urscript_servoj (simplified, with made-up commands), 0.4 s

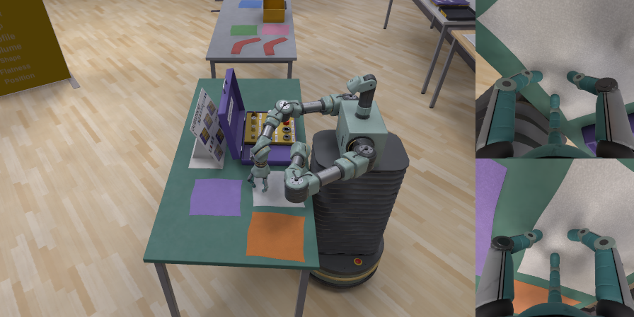R joints 96 -13 -106 63 -104 92 46, 499 147 17, 0 0 -100, -100 0 0, 46, tips 0 -31 146, 27 16 146, -27 16 147. L joints 92 39 -98 142 -126 102 71, 315 147 18, 0 0 -100, 100 0 0, 46, tips 0 31 147, 27 -15 147, -27 -15 147. Torso joints 254. Base. Camera 475 1465 1354, 8 -75 -66, -100 -7 -4
right: servoj([1.6800, -0.2201, -1.8438, 1.1049, -1.8231, 1.6140, 0.8024])
right: rq_move(172)
right: set_thumb([0.000, -0.031, 0.146])
right: set_index([0.027, 0.016, 0.146])
right: set_middle([-0.027, 0.016, 0.147])
left: servoj([1.6055, 0.6725, -1.7127, 2.4712, -2.2078, 1.7852, 1.2429])
left: rq_move(173)
left: set_thumb([0.000, 0.031, 0.147])
left: set_index([0.027, -0.015, 0.147])
left: set_middle([-0.027, -0.015, 0.147])
set_torso([0.254])
set_base([0.000, 0.000, 0.0000])

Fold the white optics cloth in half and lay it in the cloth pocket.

right: servoj([1.6731, -0.2198, -1.8462, 1.1077, -1.8266, 1.6071, 0.8088])
right: set_thumb([0.000, -0.030, 0.146])
right: set_index([0.028, 0.017, 0.146])
right: set_middle([-0.027, 0.015, 0.147])
left: servoj([1.5997, 0.6720, -1.7169, 2.4709, -2.2167, 1.7830, 1.2450])
left: rq_move(172)
set_base([0.000, 0.000, 0.0001])
